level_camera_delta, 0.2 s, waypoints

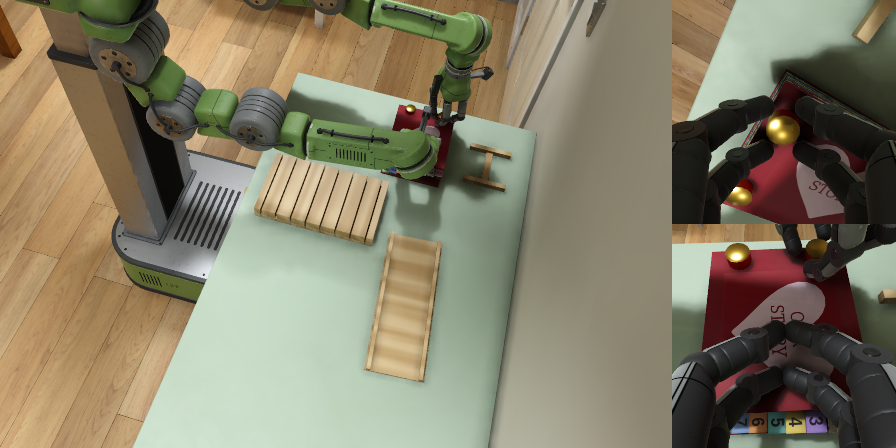R 256 1147 918, 22 70 68, 96 -2 -29, 0, tips 19 -5 146, 18 8 146, -18 5 145, -18 -8 145. L 323 1155 1016, 0 100 0, 23 0 -97, 14, tips 19 15 146, 18 -15 146, -18 -15 147, -18 15 147. Base. Camera 1219, 5 85 52, 100 -6 0

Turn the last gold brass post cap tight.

R498515501500499502500t500503499i500497498m500498500r500503500 L500502499500501500496t500497500i500503500m500503500r500497500 B500500501
